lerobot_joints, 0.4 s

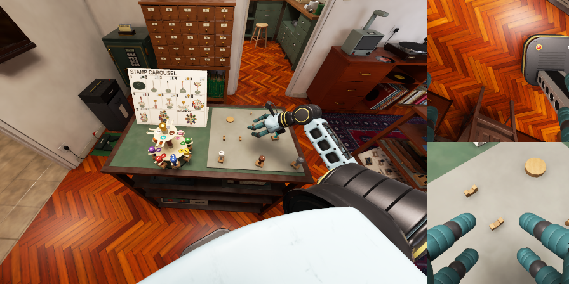R joints -24 42 33 117 70 -69 62, 444 -406 141, 62 29 -73, 41 -91 -1, 37, tips 19 -27 131, 19 26 131, -19 26 131, -19 -27 131. L joints 37 129 -21 113 -53 97 -85, 292 449 399, 0 0 -100, 0 -100 0, 112, tips 19 66 131, 19 -66 131, -19 -66 131, -19 66 131. Torso joints 749. Base. Head -26 52. Camera 118 -33 622, 55 -27 -79, -44 -90 0
{"right_j1.pos": -24.2, "right_j2.pos": 41.8, "right_j3.pos": 32.6, "right_j4.pos": 117.1, "right_j5.pos": 70.2, "right_j6.pos": -68.9, "right_j7.pos": 61.9, "right_grip.pos": 33, "right_thumb_x.pos": 18.7, "right_thumb_y.pos": -26.7, "right_thumb_z.pos": 131.5, "right_index_x.pos": 18.6, "right_index_y.pos": 26.3, "right_index_z.pos": 131.1, "right_middle_x.pos": -18.6, "right_middle_y.pos": 26.0, "right_middle_z.pos": 131.2, "right_ring_x.pos": -18.6, "right_ring_y.pos": -26.7, "right_ring_z.pos": 130.8, "left_j1.pos": 37.1, "left_j2.pos": 129.4, "left_j3.pos": -20.9, "left_j4.pos": 112.9, "left_j5.pos": -52.9, "left_j6.pos": 97.0, "left_j7.pos": -84.8, "left_grip.pos": 100, "left_thumb_x.pos": 18.6, "left_thumb_y.pos": 66.1, "left_thumb_z.pos": 131.0, "left_index_x.pos": 18.6, "left_index_y.pos": -66.1, "left_index_z.pos": 131.0, "left_middle_x.pos": -18.6, "left_middle_y.pos": -66.1, "left_middle_z.pos": 131.0, "left_ring_x.pos": -18.6, "left_ring_y.pos": 66.1, "left_ring_z.pos": 131.0, "t1.pos": 749.4, "forward.pos": 0.0, "left.pos": 0.0, "turn_left.pos": 0.0, "pan.pos": -25.9, "tilt.pos": 52.5}

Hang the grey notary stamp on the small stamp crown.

{"right_j1.pos": -33.5, "right_j2.pos": 28.5, "right_j3.pos": 57.0, "right_j4.pos": 101.6, "right_j5.pos": 99.6, "right_j6.pos": -79.2, "right_j7.pos": 19.4, "right_grip.pos": 33, "right_thumb_x.pos": 18.7, "right_thumb_y.pos": -27.4, "right_thumb_z.pos": 130.7, "right_index_x.pos": 18.6, "right_index_y.pos": 25.9, "right_index_z.pos": 131.3, "right_middle_x.pos": -18.6, "right_middle_y.pos": 25.9, "right_middle_z.pos": 131.3, "right_ring_x.pos": -18.6, "right_ring_y.pos": -26.8, "right_ring_z.pos": 130.7, "left_j1.pos": 37.1, "left_j2.pos": 129.4, "left_j3.pos": -20.9, "left_j4.pos": 113.0, "left_j5.pos": -52.9, "left_j6.pos": 97.0, "left_j7.pos": -84.8, "left_grip.pos": 100, "left_thumb_x.pos": 18.6, "left_thumb_y.pos": 66.1, "left_thumb_z.pos": 131.0, "left_index_x.pos": 18.6, "left_index_y.pos": -66.1, "left_index_z.pos": 131.0, "left_middle_x.pos": -18.6, "left_middle_y.pos": -66.1, "left_middle_z.pos": 131.0, "left_ring_x.pos": -18.6, "left_ring_y.pos": 66.1, "left_ring_z.pos": 131.0, "t1.pos": 749.4, "forward.pos": 0.0, "left.pos": -0.1, "turn_left.pos": 0.0, "pan.pos": -25.8, "tilt.pos": 52.5}
